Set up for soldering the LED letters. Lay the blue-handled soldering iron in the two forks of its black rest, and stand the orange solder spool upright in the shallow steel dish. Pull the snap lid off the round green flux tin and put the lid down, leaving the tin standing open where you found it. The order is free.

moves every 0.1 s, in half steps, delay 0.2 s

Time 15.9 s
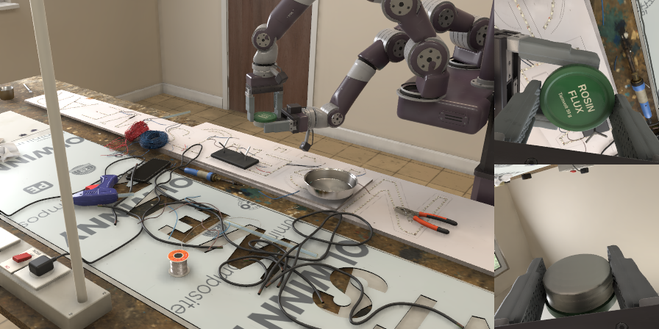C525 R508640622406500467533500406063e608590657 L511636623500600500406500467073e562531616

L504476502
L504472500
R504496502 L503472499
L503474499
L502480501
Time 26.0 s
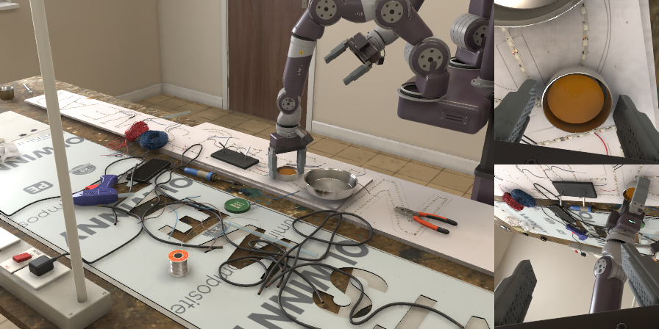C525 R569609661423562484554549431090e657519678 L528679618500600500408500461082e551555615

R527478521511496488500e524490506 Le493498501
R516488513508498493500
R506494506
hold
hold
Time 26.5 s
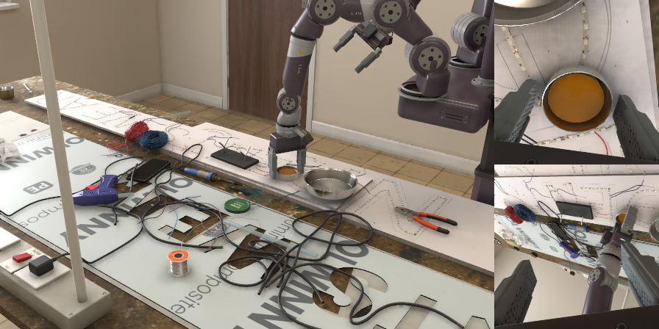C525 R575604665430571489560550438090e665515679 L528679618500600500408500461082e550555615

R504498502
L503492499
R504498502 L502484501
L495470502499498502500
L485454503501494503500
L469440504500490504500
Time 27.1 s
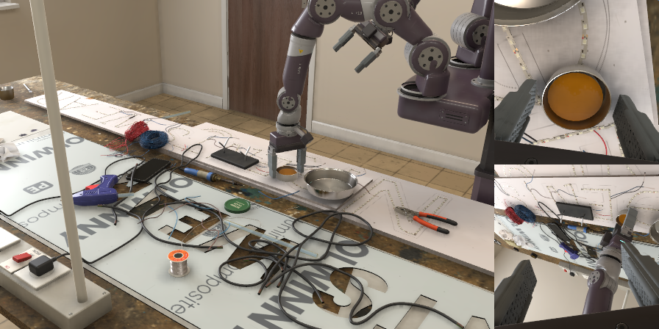C525 R575604665430571489560550438090e665514679 L528677618500600500408500460082e551552615

L452438506502484505500
L431448510501480507460
L416464512502478508500
L404480514504476509500
L399494514506476510500
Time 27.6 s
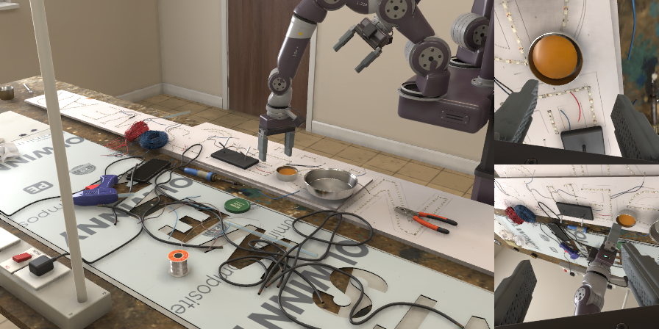C525 R575604665430571489560550438090e665514679 L515663620495600501414496449047e553546615

L397502515506476510500
L397502515506476510500
L397504515506476510500
L399510514508476511500
L407516513506478510500
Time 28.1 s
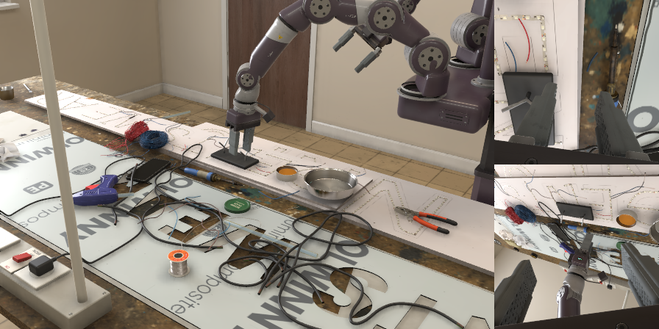C525 R575604665430571489560550438090e665514679 L488662623487599504428493431042e544559616

L417520510506482510500
L439518508504486509500
L460516506503490506500
L478510504502494505500
hold
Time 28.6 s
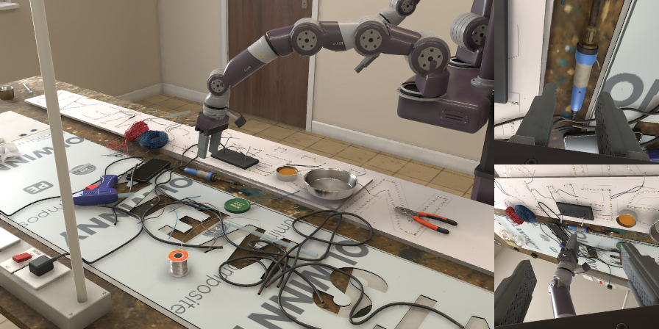C525 R575604665430571489560550438090e665514679 L466667626481598506441493419042e539580616

hold
hold
L503504499500500500494
L504514497
L504528497498500499500
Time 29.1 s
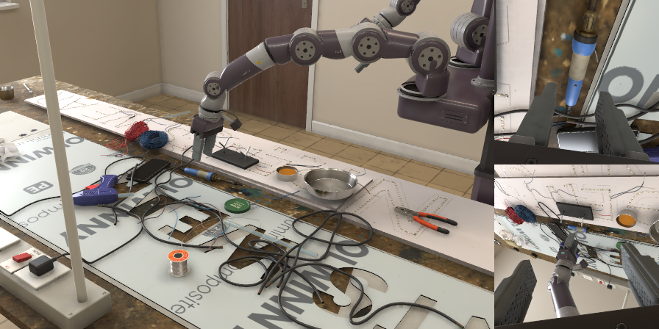C525 R575604665430571489560550438090e665514679 L464668627479598506443493418041e539582616

L505540496496500500500
L504546497496500500500
L502548496
L500540496
L502530496
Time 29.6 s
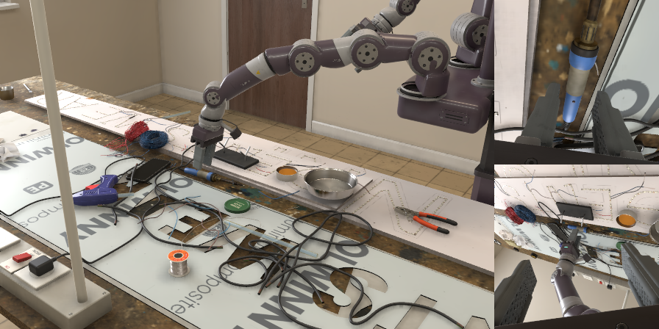C525 R575604665430571489560550438090e665514679 L465678626480598504443492418036e539595616

L503518499
L503508499
L502502501
hold
hold
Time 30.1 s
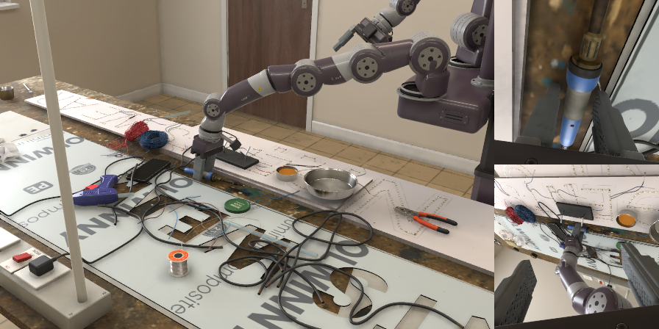C525 R575604665430571489560550438090e665514679 L464684625480598504443491418036e541604616

L503500499500500500464
hold
hold
hold
hold
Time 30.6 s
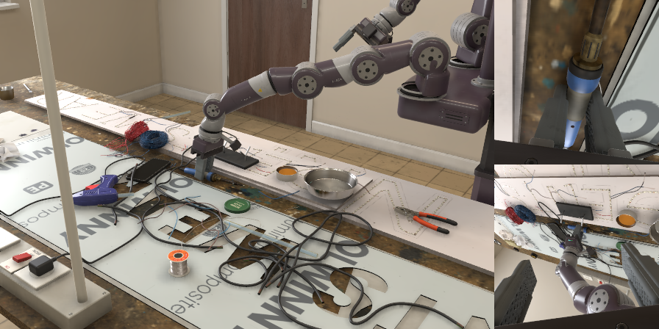C525 R575604665430571489560550438090e665514679 L465684625480598504443492418021e541605616

hold
L502492501
L502484501
L504468502
L507452504
L511434508499500502500
L515426510501498503500
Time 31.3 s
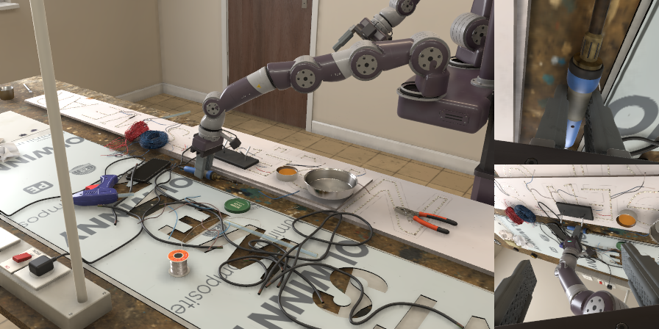C525 R575604665430571489560550438090e665514679 L464681625480598504443491418021e539594616

L518422512
L521426516502500501500
L526440523502502501500
L535454532502504501500
L546472541502506501500
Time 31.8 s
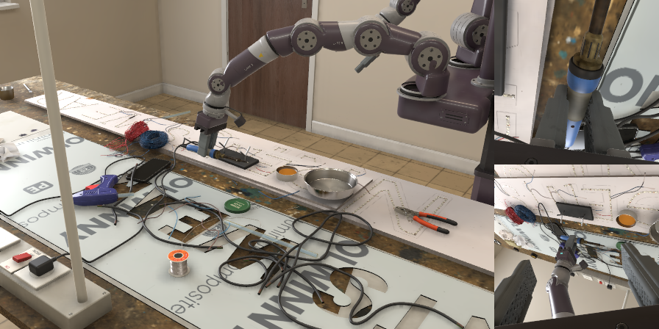C525 R575604665430571489560550438090e665514679 L468663629477597504444490418021e541570618

L553484549502508501500
Re500500500 L558492552502510501500e517454527
L557496554502510501500
L553498549502510501500
L544498540502508501500
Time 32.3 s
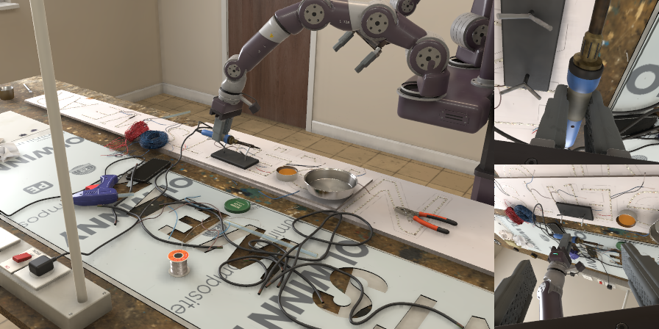C525 R575604665430571489560550438090e665514679 L480658640476597507439491422021e547556625

L533498527502506501500
L522496519
hold
hold
L502498501
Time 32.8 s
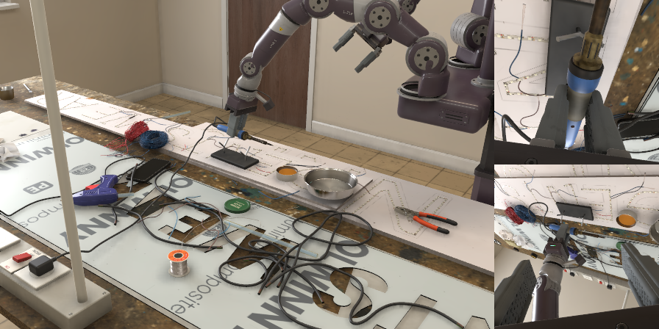C525 R575604665430571489560550438090e665514679 L489658648476597509435491425021e550553628

hold
hold
hold
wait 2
L502504501
L503514499
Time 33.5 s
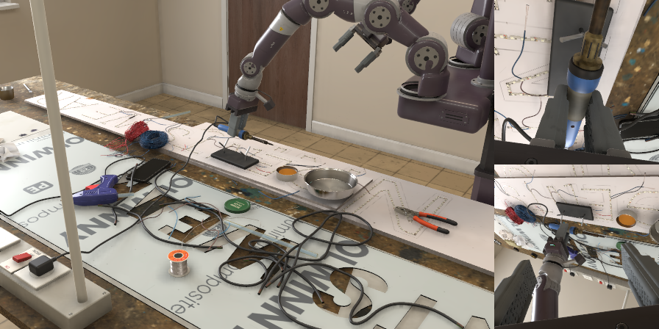C525 R575604665430571489560550438090e665514679 L489658648476597509435491425021e550553628

L503526499
L503534499502502501500
L502538501
L503534499
L503522499
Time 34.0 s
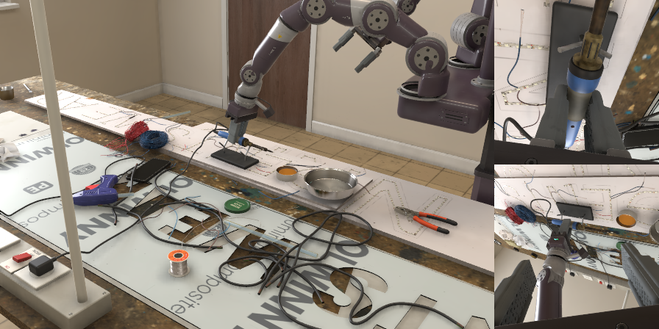C525 R575604665430571489560550438090e665514679 L489666648476597510434491425021e548559629

L503510499
hold
L504502500500498500524
hold
hold
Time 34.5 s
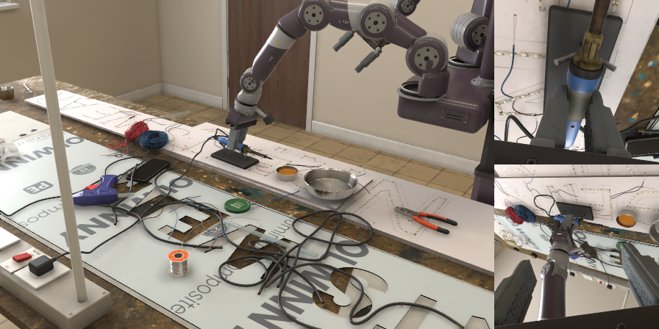C525 R575604665430571489560550438090e665514679 L489669648476597510434491425025e547561629

hold
L502496501
hold
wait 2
L504488497497500501500
L506478494496500503500
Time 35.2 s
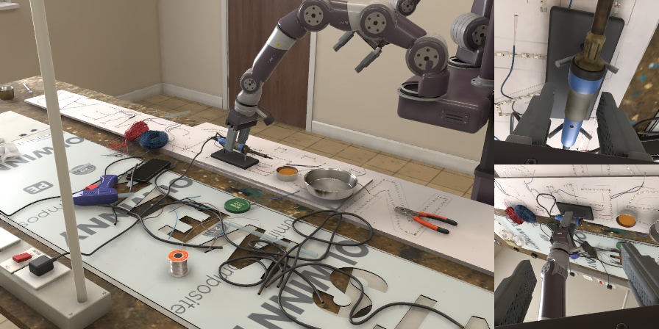C525 R575604665430571489560550438090e665514679 L489670648476597510435491425045e547562629

L507466483498496504500
L506456467500490504500
L501452444503484506500
L492454426504478509500
L487462411504474509500
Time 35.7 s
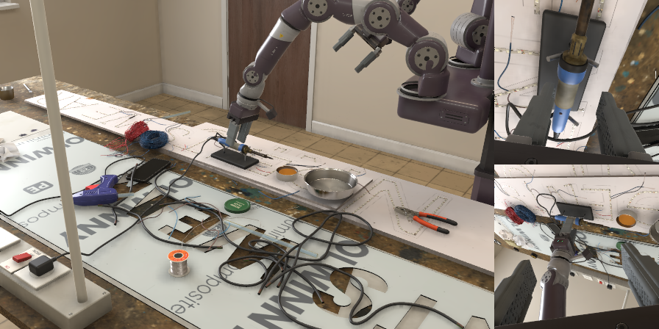C525 R575604665430571489560550438090e665514679 L489661641471595508440489421045e549553625

L483468405503470511500
L481472401503470511500
L479474400503470511531
L480474398502470513500
L480472398501470514500
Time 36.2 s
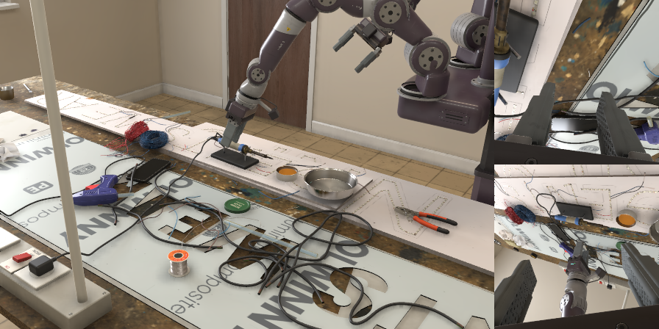C525 R575604665430571489560550438090e665514679 L484653616461592503464488408046e551546611

L480474398502470513500
L479472396504470514500
L477472395501472514500
L479474396501472514500
L482474395501474514500
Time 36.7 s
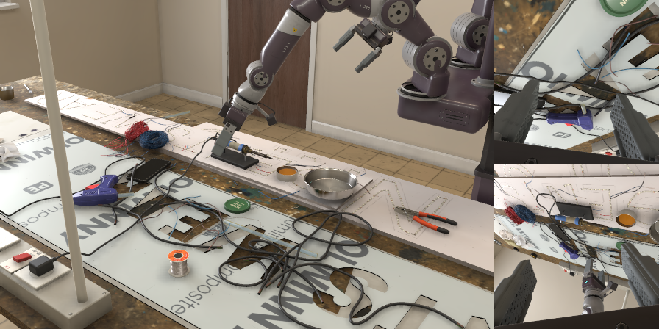C525 R575604665430571489560550438090e665514679 L478647589451587494491488401076e552544599

L480472394501474514500
L480472394501474514500
L482474395500474513500
L483474396500476513500
L482474395499476515500
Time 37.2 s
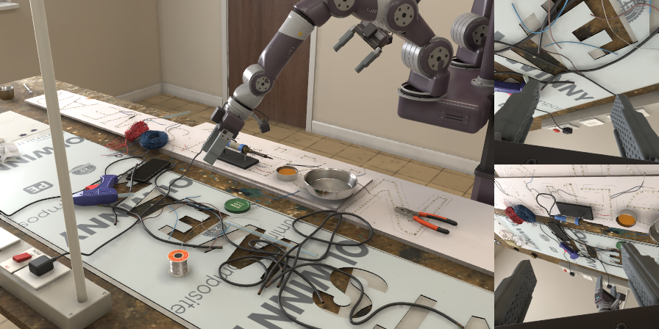C525 R575604665430571489560550438090e665514679 L472640562443580483516490402076e553546587

L482474395499478515500
L482472395499478515500
L482472395500478513500
L481472397499480515500
L482478397499480515500
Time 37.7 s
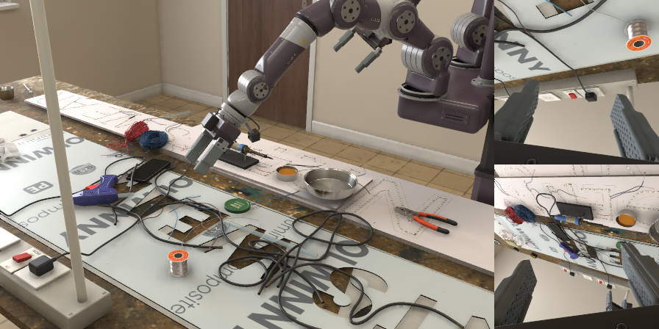C525 R575604665430571489560550438090e665514679 L466633532438573470539494408076e553552576

L481482399499480515500
L484490407497482514500
L489496424498486512500
L492500448498490508500
L495502468499494506500
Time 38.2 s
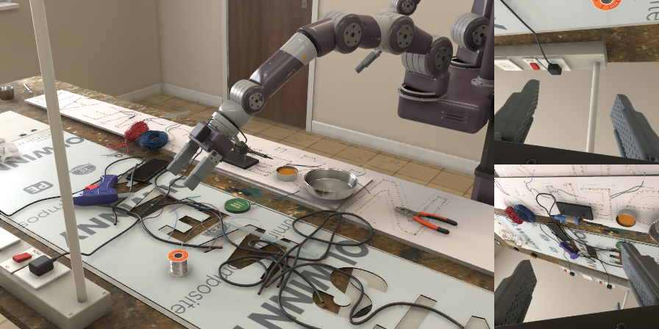C525 R575604665430571489560550438090e665514679 L461631508436565460553499415076e553565566

L499500486
hold
hold
hold
hold
hold
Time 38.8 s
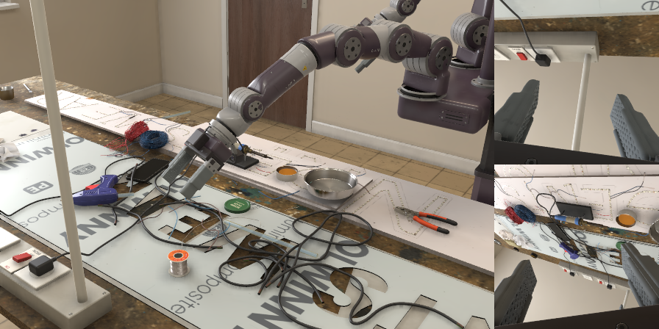C525 R575604665430571489560550438090e665514679 L460631505435564458554500416076e552569565

L501498503
L500498504
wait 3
R504502502 L502500501
R504512502e494510499 L502510501e497516501
R501526503e494522499 L504524502e498526499
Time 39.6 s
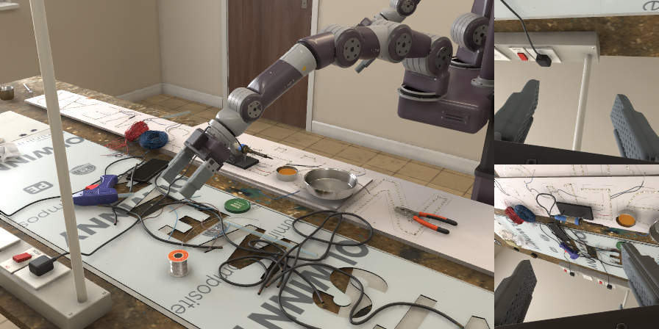C525 R575604665430571489560550438090e665514679 L460631505435564458554500416076e552570565

R501538503e489532499 L504538502e498540499
R501538503e492534498 L502538501e500542500
R502532501e498532499 L502530501e498536499
R504528502e500532500 L502526501e499534502
R504530502e498532499 L504528502e500534500
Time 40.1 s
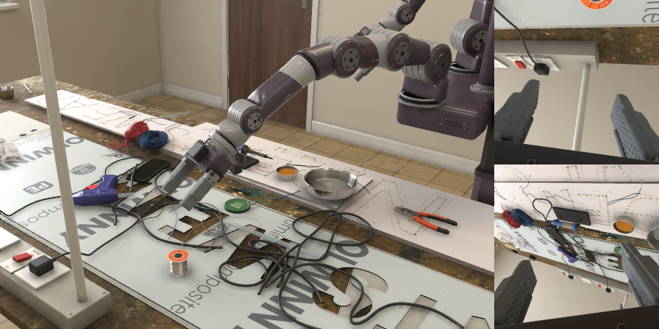C525 R575612665430571489560550438090e663522679 L460640505435564458554500416076e552578565

R503528504e498530499 L504528502e500534500
R501526503e500530500 L502526501e499532502
R501530503e498530499 L502528501e500534500
R504530502e498530499 L504528502e500534500
R504530502e498530499 L504528502e500534500
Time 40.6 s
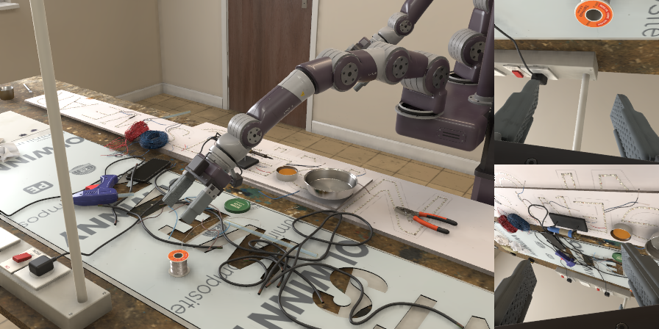C525 R575620665430571489560550438090e663530679 L460648505435564458554500416076e552586564

R502526501e500530500 L504526502e500532500
R501528503e498530499 L502526501e500534500
R503528504e498530499 L502526501e499534502
R503528504e500530500 L502528501e499534502
R502528501e500530500 L502526501e499532502
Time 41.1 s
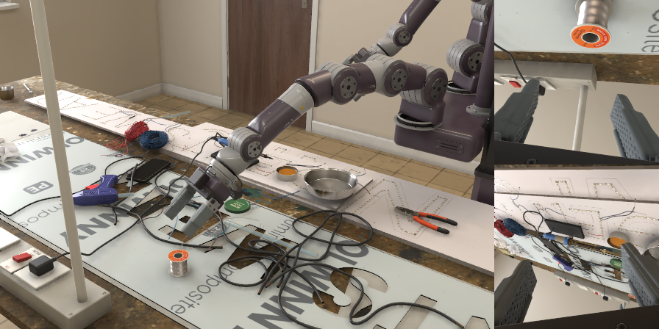C525 R575628665430571489560550438090e663538679 L460656505435564458554500416076e552594565

R502528501e498530499 L504526502e500532500
R502528501e498530499 L504526502e500532500
R503524504e504530500 L502522501e501530503
Re508522502 L501510503e501522503
Re504510500 Le500510500
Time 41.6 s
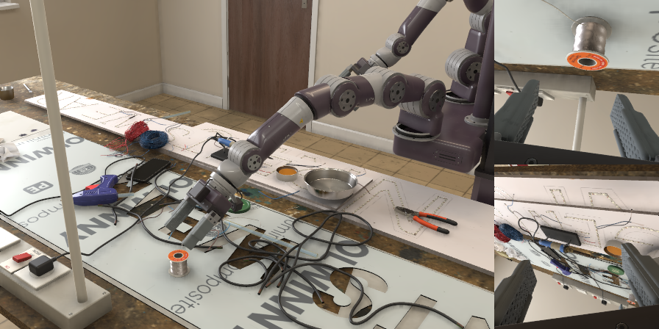C525 R575636665430571489560550438090e664546679 L460664505435564458554500416076e552602565

R502498501
R502500501
hold
hold
L503504499
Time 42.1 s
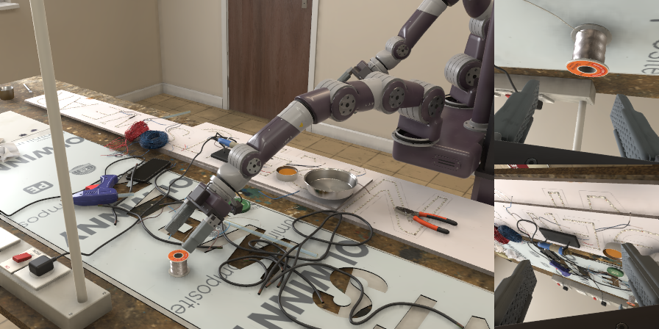C525 R575637665430571489560550438090e664547679 L460665505435564458554500416076e552602565

L503510495499498502500
L499522490
L496534486
L493536487
L492532489
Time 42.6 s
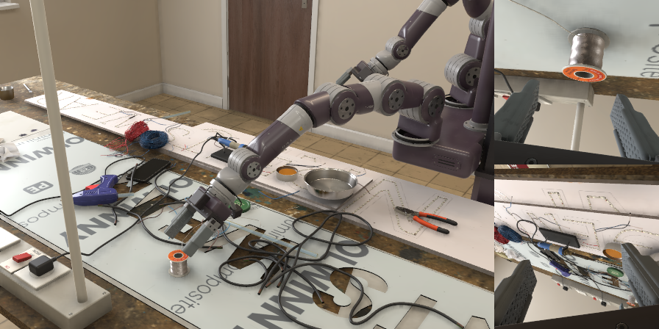C525 R575637665430571489560550438090e664547679 L460668504435563458555500416076e551609564

L494522494
L496512498
L500502500
hold
hold
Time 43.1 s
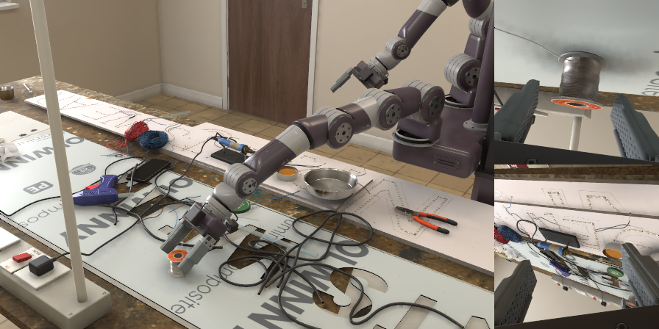C525 R575637665430571489560550438090e664547679 L457675501435563458555500416076e551621563

L504498502499500502460
L504498502499500502460
L504498502500500500460
L504496502500500500490
L504496502500500500490
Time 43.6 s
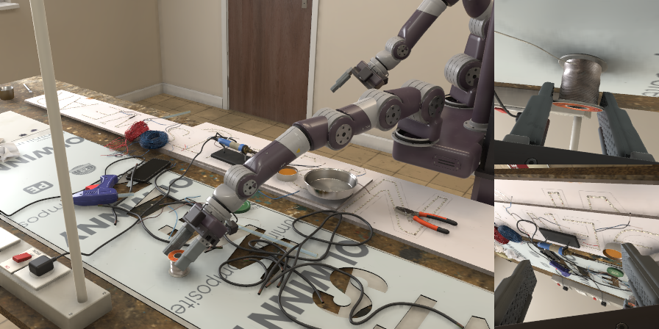C525 R575637665430571489560550438090e664547679 L458675501435563457555500416048e551620563

L502496501500500500490
hold
hold
hold
hold
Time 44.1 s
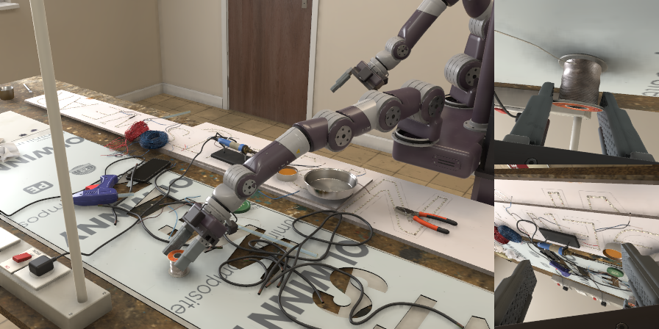C525 R575637665430571489560550438090e664547679 L457675501435563458555500416048e551621563

hold
hold
hold
L505496503
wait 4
L504486502
L507476504
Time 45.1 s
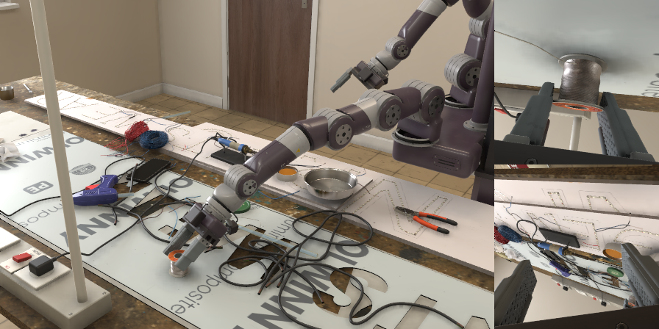C525 R575637665430571489560550438090e664547679 L458675501435563458555500416048e551620563

L514460508
L524444515
L539430525
L554428536
L568436546
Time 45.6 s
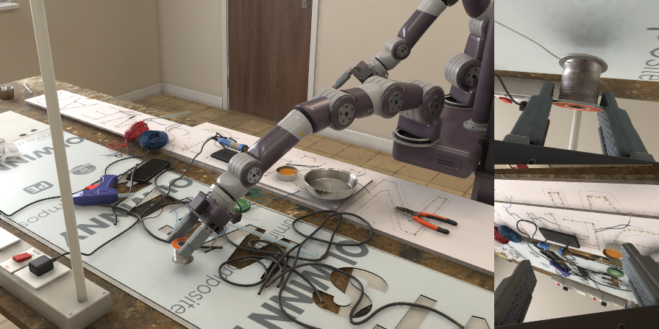C525 R575637665430571489560550438090e664547679 L463663505435562457555500416048e553600564

L577450551
L585466557
L589480559
L589488563501506498500
L584494568501514498500
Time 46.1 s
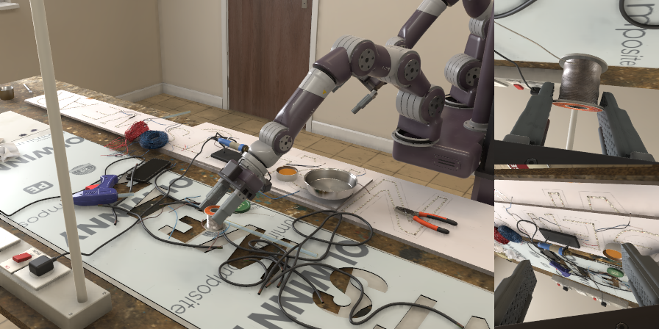C525 R575637665430571489560550438090e664547679 L482653517435562457555500416048e565573572

L573498567501522498500
L563500565500530500500
L550502563500536500500
L545504560503538499500
L546504559503538499500
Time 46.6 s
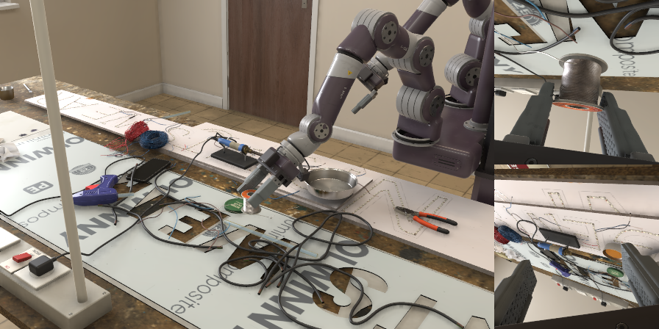C525 R575637665430571489560550438090e664547679 L500652534427562471536499407048e576561576

L549502561503540499500
L552504564501540498500
L554504565500540500500
L554504565502540501500
L552502564502538501500
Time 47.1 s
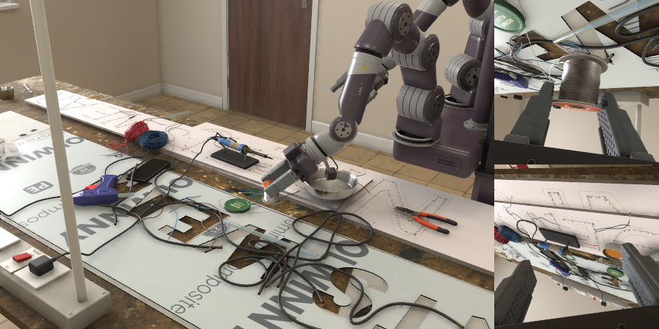C525 R575637665430571489560550438090e664547679 L513654550422563498503499400048e583557575

L554502565500538500500
L555504563500540500500
L555504563501540498500
L555504563501540498500
L555502563500540500500
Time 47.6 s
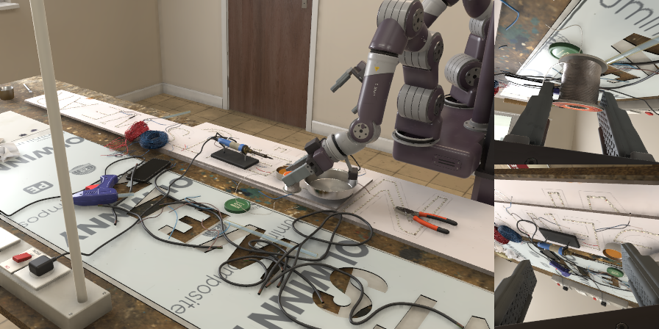C525 R575637665430571489560550438090e664547679 L527654566426563524469499405048e589555573

L557502563502540501500
L557502563502538501500
L558504561500538500500
L559506563500540500500
L560508562501540498500
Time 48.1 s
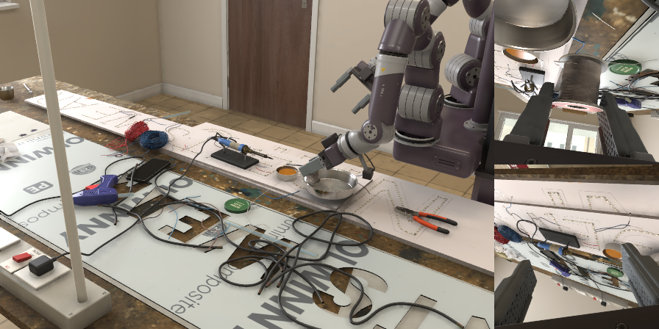C525 R575637665430571489560550438090e664547679 L542655582438562547439499421048e592554573

L556510557501536498500
L548512551500530500500
L536512538500522500500
L525508525500516500500
L514504512
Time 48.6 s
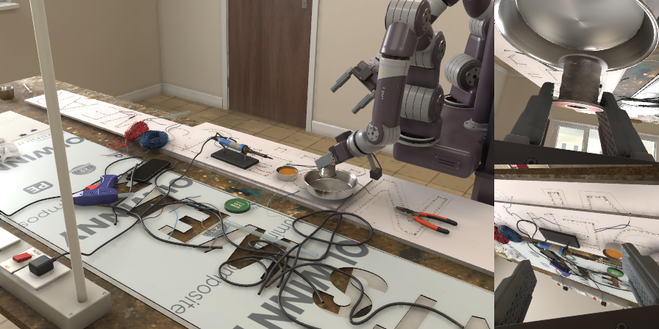C525 R575637665430571489560550438090e664547679 L555658596454563563419500441048e592555572

hold
hold
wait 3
L499500502
hold
L499500502
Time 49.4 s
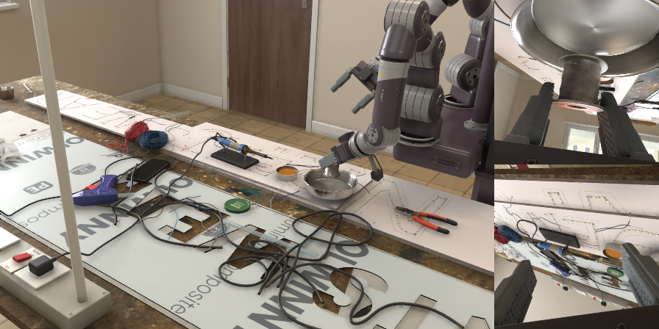C525 R575637665430571489560550438090e664547679 L556659597456563565417500444048e591556572

hold
hold
L500504500
L500514500
L500524500
L500530500
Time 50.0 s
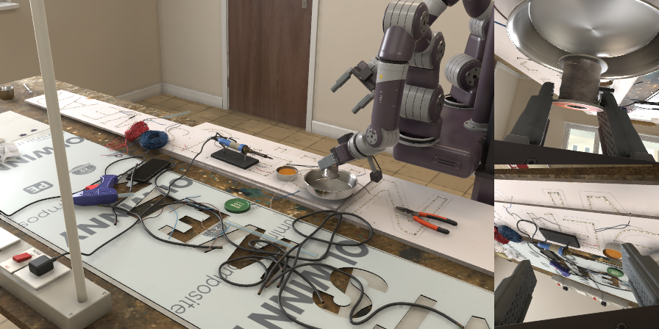C525 R575637665430571489560550438090e664547679 L556661597456562565417500444048e590557570

L498532499
L500530500
L500520500
L502510501
hold
